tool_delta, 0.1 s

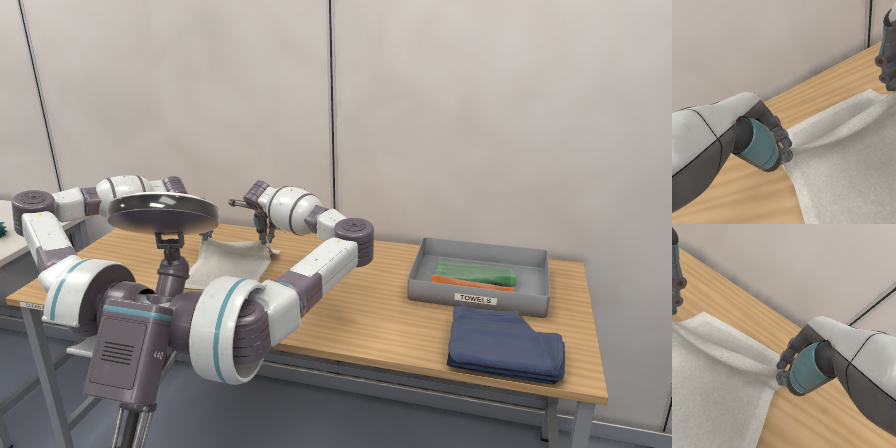R -281 901 1964, -6 100 4, 20 -3 98, 0, tips 23 51 151, 30 72 154, 6 68 153. L -508 899 2009, 8 100 2, -20 4 -98, 0, tips 23 -48 152, 30 -68 155, 6 -66 153. Base. Camera 1799, -1 40 92, 100 2 0

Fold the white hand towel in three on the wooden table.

R500490488500500500500t500509497i500490497m500499499 L500510489t500486495i499512496m500502499 B500500500
